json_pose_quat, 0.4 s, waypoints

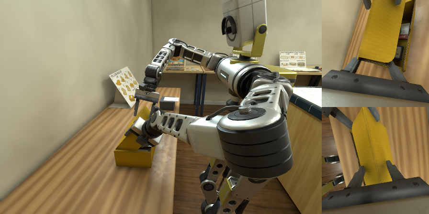R 463 13 179, 22 31 -93, 97 -2 22, 62. L 470 152 140, 57 -48 -67, -76 -1 -65, 73. Base. Camera 318 681 517, 8 -91 -40, -100 -8 -1
{"right": {"position": [0.463, 0.013, 0.179], "rotation": [0.030, -0.690, -0.698, -0.189], "gripper": 0.062}, "left": {"position": [0.470, 0.152, 0.140], "rotation": [0.073, -0.587, 0.699, -0.402], "gripper": 0.073}, "base": [0.000, 0.000, 0.000]}

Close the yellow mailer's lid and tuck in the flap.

{"right": {"position": [0.473, 0.012, 0.166], "rotation": [0.052, -0.695, -0.697, -0.169], "gripper": 0.043}, "left": {"position": [0.468, 0.151, 0.139], "rotation": [0.072, -0.584, 0.705, -0.396], "gripper": 0.063}, "base": [0.000, 0.000, -0.001]}
